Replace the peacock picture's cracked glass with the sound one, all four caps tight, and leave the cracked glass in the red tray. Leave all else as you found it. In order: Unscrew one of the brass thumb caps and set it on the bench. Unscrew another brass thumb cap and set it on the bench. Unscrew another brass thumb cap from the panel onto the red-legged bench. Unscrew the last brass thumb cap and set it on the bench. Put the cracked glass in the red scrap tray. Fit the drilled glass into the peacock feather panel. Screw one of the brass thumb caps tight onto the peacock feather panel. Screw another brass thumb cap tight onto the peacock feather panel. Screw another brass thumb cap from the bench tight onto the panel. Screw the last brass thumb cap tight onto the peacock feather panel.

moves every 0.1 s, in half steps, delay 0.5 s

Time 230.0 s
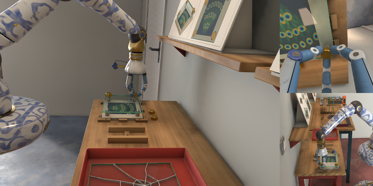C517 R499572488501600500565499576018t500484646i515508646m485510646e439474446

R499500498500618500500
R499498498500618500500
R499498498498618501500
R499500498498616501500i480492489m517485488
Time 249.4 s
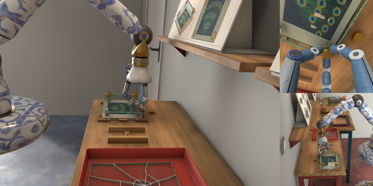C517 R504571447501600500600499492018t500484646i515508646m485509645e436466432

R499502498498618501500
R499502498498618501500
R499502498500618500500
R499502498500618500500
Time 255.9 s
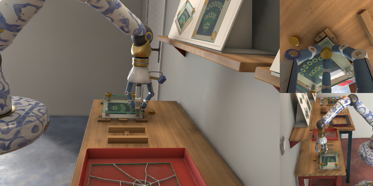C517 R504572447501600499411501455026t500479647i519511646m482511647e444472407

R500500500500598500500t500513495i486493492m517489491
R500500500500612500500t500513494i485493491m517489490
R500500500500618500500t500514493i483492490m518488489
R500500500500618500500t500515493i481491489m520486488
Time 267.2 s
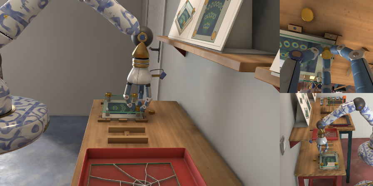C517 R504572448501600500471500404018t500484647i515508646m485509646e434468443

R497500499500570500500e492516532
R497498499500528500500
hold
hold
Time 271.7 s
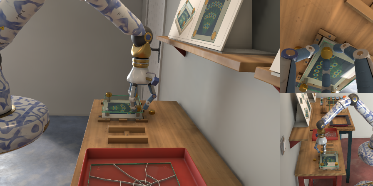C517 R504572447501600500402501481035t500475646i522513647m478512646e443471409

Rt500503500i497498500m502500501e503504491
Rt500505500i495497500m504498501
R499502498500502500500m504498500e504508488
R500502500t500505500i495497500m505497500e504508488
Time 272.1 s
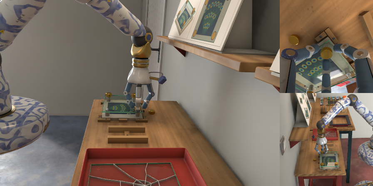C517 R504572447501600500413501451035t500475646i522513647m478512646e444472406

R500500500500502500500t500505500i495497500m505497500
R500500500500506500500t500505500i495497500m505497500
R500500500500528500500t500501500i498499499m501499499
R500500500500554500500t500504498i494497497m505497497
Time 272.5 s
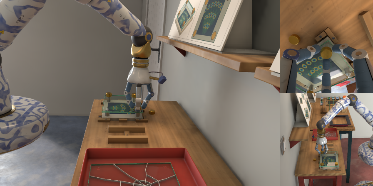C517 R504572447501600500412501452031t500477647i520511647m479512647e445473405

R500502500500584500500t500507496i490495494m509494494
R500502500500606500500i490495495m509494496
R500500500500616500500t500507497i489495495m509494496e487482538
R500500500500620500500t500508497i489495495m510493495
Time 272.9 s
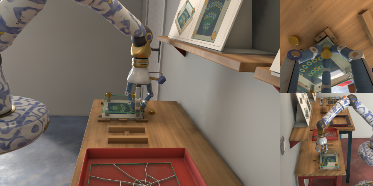C517 R504572447501600499410501456021t500481647i516509648m484510648e445474403

R500500500500620500500t500508496i488495494
R500500500500620500500
R500500500500620500500
R500500500500618500500
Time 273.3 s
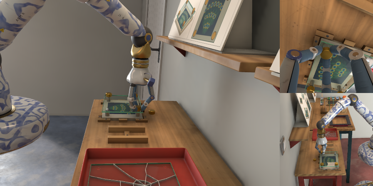C517 R504572447501600500402501519020t500482646i515508647m484509646e444472408

R500500500500618500500
R500500500500618500500
R502500499500620500500
R502500499498620501500
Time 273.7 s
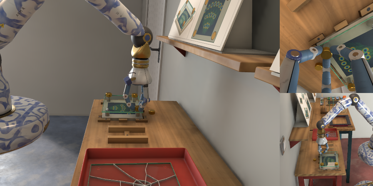C517 R504572447501600500452500588019t500482646i515508646m484509646e441469415

R500500500498618501500
R500500500500618500500
R499500498500620500500
R499500498500620500500
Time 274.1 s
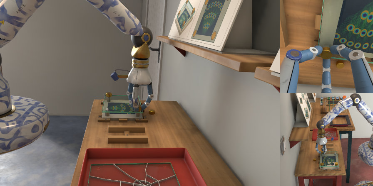C517 R504572447501600500536499593019t500482646i515508646m485509646e439467421

R500500500500618500500
R500500500500620500500
R499500498498620501500
R499500498498618501500
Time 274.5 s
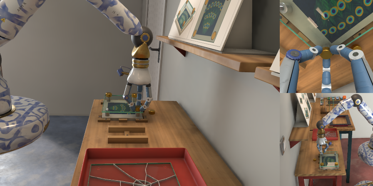C517 R504572448501600500595499532019t500482646i515508646m485509646e438466428

R499500498500620500500
R500500500500620500500
R500500500500620500500
R500500500500618500500i488496495m509492495
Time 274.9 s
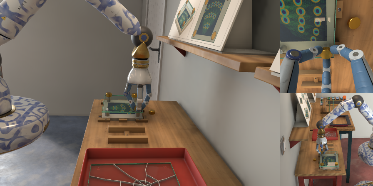C517 R504572447501600500590499457019t500482646i515508646m485509646e436467434

R500500500500618500500
R500500500500618500500t500508497i488499496m506491496
R498500501498620501500i488500496m506490496
R498500501498620501500t500508497i487501496m507487495
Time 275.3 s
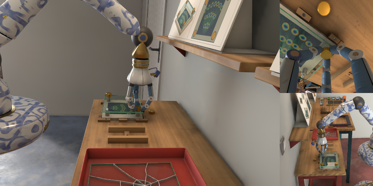C517 R504572447500600500515500401019t500482646i515508646m485509646e435467440

R500500500500620500500t500509496i485501494
R499500498500612500500m507487494e491522544
R498500501500572500500i486503495m506485494
hold
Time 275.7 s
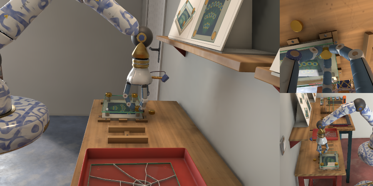C517 R504572447501600500434501425020t500482646i516505646m486512646e433469446

R501500502500504500500
Ri490497496
Rt500507497i493498497m507492496
Rt500502499i497499499m502496499e499504510
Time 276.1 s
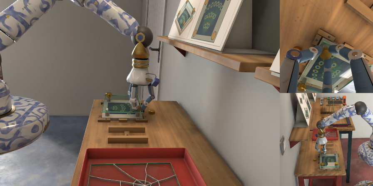C517 R504572447500600500400500496019t500482646i515507646m486512646e432472454

Rt500499500i500501500m499500500
R500500500t500499500i501501500m498500500e499508513
R502498499t500498500i501501500m497500500e496508512
R501486502t500498500i502501500m497500500
R501472502500496500500t500494500i506504500m494502500
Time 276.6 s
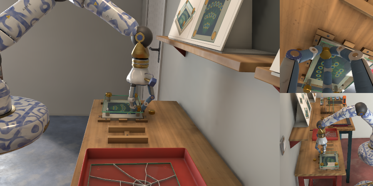C517 R504572447500600500400500501019t500482646i513509646m486512646e431473456

R506468506499468498500t500492500i511505499m491503500
R509472511499436498500i509504500m492502500
R512482514499412496500t500496500i506502500
R514490514499398496500m498500500
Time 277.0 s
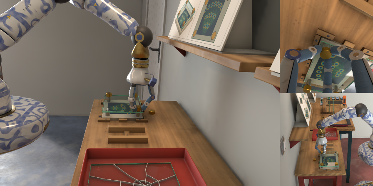C517 R504572448501600500400501501023t500480646i515510647m485513647e431475459

R514494517498390497500m499499500
R516498516498390497500
R516498516497392495500
R516500516497392495500
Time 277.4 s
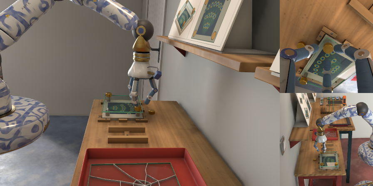C517 R505567449501600500402501478039t500472647i523515646m477515647e430472457

R515500519495392496500
R514500517495392496500
R516498516494390494500
R516498516494390494500
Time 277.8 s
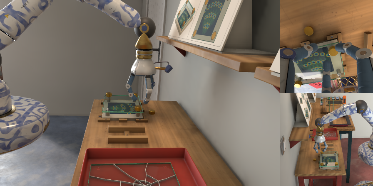C517 R508565452504600500446502416043t500471647i525515646m475515647e431470451

R514500517492392496500
R517502518492392496500
R516506516491392497500
R514508514491390497500
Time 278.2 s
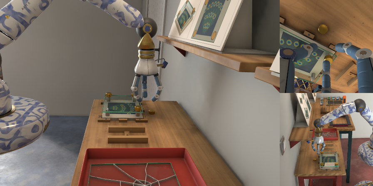C517 R512565456507600500522499403043t500471647i525515646m474515647e434470447

R511514512491390497500
R508518509489392498500
R504522507489392498500
R502522503489390498500
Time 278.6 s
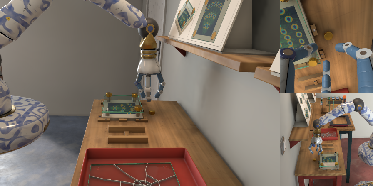C517 R515565460510600501585492448043t500471647i525515646m474515647e436470443

R500522500490390499500
R500522500490398499500
R501514502494436499500
R500504500497476499500
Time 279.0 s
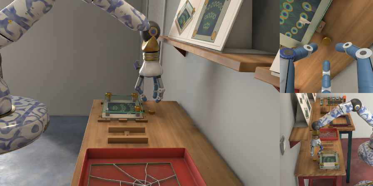C517 R518568462511599501596489526043t500471647i525515646m474515647e440472439

hold
hold
R498518501t500503500i498499500m502499500
R498534501t500502499i498498499m503498499
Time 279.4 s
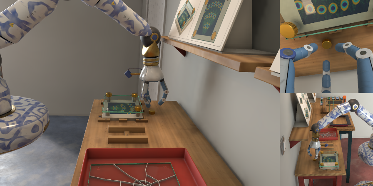C517 R518573463511599501549494587043t500471647i525515646m474515647e444474434

R500536500t500506499i493496498m507496498
R500526500t500501500i500499500m501500500
R498514501t500503499i497498499m503498499
Rt500498501i502501501m498501501
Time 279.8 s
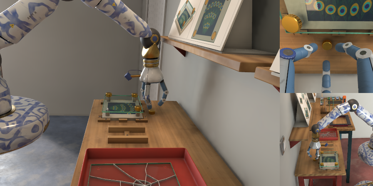C517 R518573463511599501539495592043t500471647i525515646m474515647e444474434

hold
hold
Rt500504501i497499501m503498501
Rt500505500
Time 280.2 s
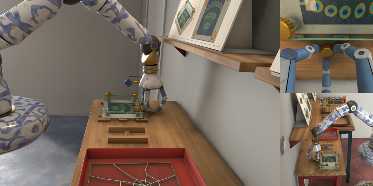C517 R518580463511599501540495592033t500475646i521512645m479512645e446477435

Rt500506500i496498500m504498500
Rt500506500i496497500m505497500
Rt500506500i496497500m505497500
Rt500506500i496497500m505497500
Rt500501500i495497500m501500500
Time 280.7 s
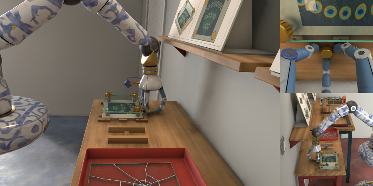C517 R518581463511599501540495592036t500474647i523513646m478513647e447477435

Rt500504498i496498498m505497497
R500502500t500510495i489494494m513492493
Rt500514493i486492491m517490490
Ri486492492m516490491
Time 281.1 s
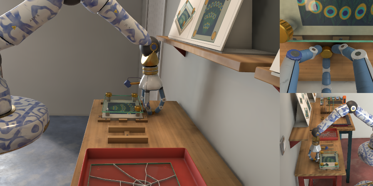C517 R518581463511599501540495592023t500482647i518510647m483510647e447477435

Rt500512495
hold
hold
hold
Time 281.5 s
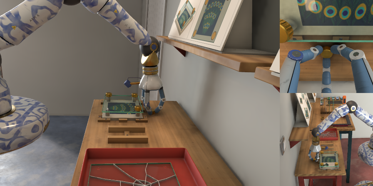C517 R518581463511599501540495592020t500483647i516509647m484510647e447477435

hold
hold
hold
R499494498
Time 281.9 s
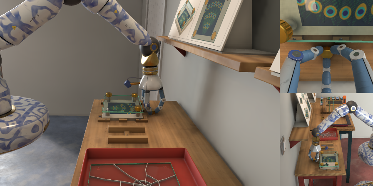C517 R518581463511599501540495592019t500484647i516509646m485509646e447477435

R499480498
R500460500498486501500
R500438500496460501500
R488432493494434499500
R467442483493414500500t500513493i486492492m516490491
R446464473492402503500t500514493i484491491m517488490
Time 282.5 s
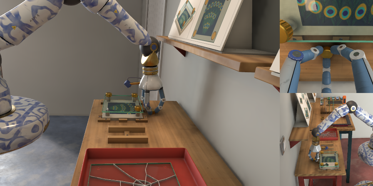C517 R518581463511599501540495592019t500484647i516509646m485509646e446477435

R434484469492398506500t500516492i482490490m519487489
R428496468493398507500t500516492i481489489m520487488
R427500467496400508500
R426500465498398508500
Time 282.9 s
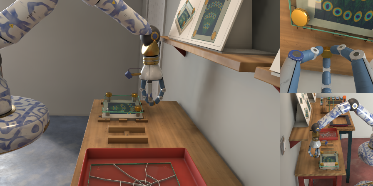C517 R518571463511599501521497598019t500484647i516509646m485509646e443472431

R426498465500398507500
R426500465500398507500
R426500465502398506500
R434508469502404506500
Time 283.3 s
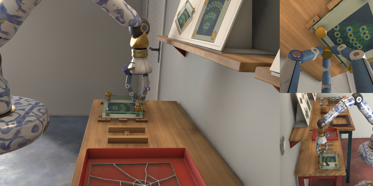C517 R504565457507600502445503583018t500484646i515509646m484509646e436464422

R451524477502416503500
R471528486502438503500e508508468
R487514494502470503500e511508476
R496502498501492502500
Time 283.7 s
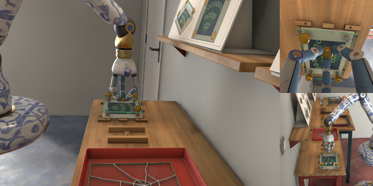C517 R488565449501600503403500524018t500484646i515509646m485509646e428459413

Rt500514493i484490491m518489490
Rt500511494i487492493m515490492
hold
hold
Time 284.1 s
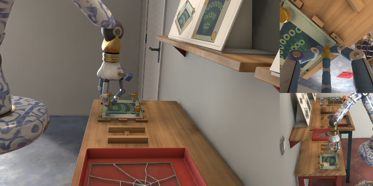C517 R477569444497600503407498464018t500484646i515509646m485509646e425458406

R501504502
R501506502e507506493
R500508500e508508487
R499506498e508508487
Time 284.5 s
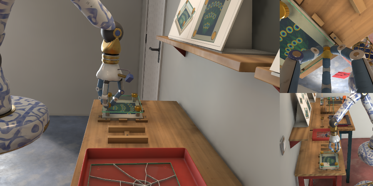C517 R477569444496600503408497460019t500484647i516509646m485509647e426458405

R500506500e508506490
R500506500500504500500t500514494i485491492m517490491e507506488
R500504500500528500500t500512495i487492493m515491492e502502492
R499502498500556500500t500514494i485491492m517490491
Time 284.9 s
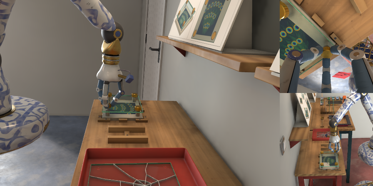C517 R477570444496600503408497461019t500484646i516509646m484509647e426459405

R501502497500584500500t500515492i483491490m518488489
R499502498500604500500t500517492i481490489m520487488
R499502498497614499500
R499502498497616499500
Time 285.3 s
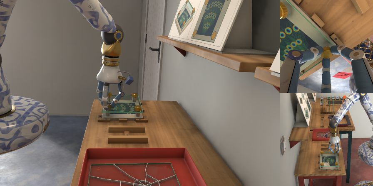C517 R477571444496600504408497462019t500484646i515509646m484509646e428460402

R499502498497616499500
R497502499497614502500
R498502501497616502500
R498502501497616502500
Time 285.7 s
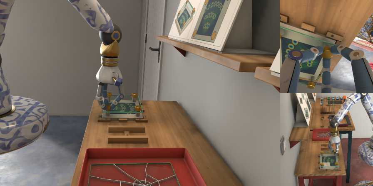C517 R477571444499600506401498516018t500484646i515509646m485509646e425458405

R500502500498616501500
R500502500499614503500
R500502500499616503500
R501502502499614503500
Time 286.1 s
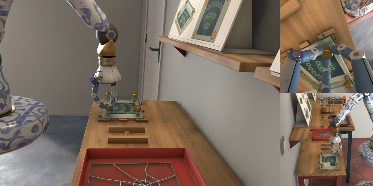C517 R477571444503600504446498584018t500484646i515509646m485509646e421455412

R500502500499614503500
R500502500502616503500
R502502499501616502500
R502502499500616500500i480490488m518486488
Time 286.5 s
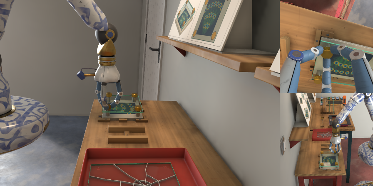C517 R476571444503600501526498597018t500484646i516509646m485509646e420454418

R502502499500616500500
R502502499500616500500
R502502499500614500500
R502502499500616500500t500517491m517487490
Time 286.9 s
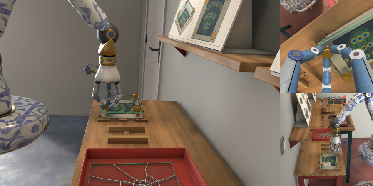C517 R476571444501600500589499546018t500484647i516508646m485509646e419454422

R502502499502616499500
R502502499500616500500
R502502499500616500500
R502502499499616498500i480492489
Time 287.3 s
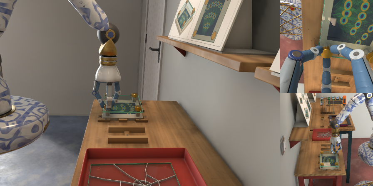C517 R476571444501600500594499465018t500484647i516508646m486509646e418454426

R501502497499616498500
R501502497500616500500
R501502497500616500500
R501502497499616498500
